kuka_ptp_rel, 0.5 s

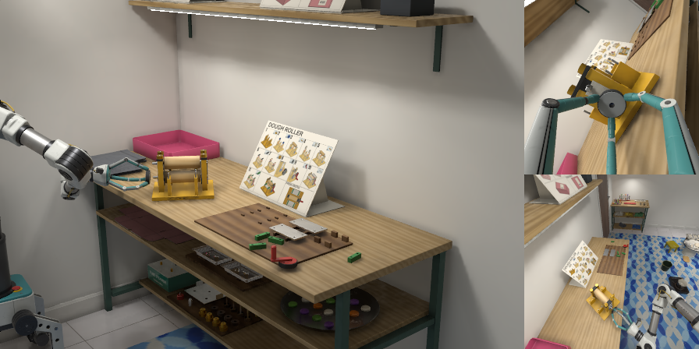R joints 65 57 -114 124 -33 -107 -59, 578 -325 871, 87 -48 -8, -7 4 -100, 49, tips 0 -32 199, 29 16 199, -24 14 199. Torso joints 272. Base. Camera -396 -2720 1663, 51 81 -29, 84 -54 -1

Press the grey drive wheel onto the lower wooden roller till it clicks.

PTP_REL {A1 -0.03, A2 0.06, A3 0.14, A4 -0.11, A5 0.03, A6 0.20, A7 0.00}
GRIP(34.7)
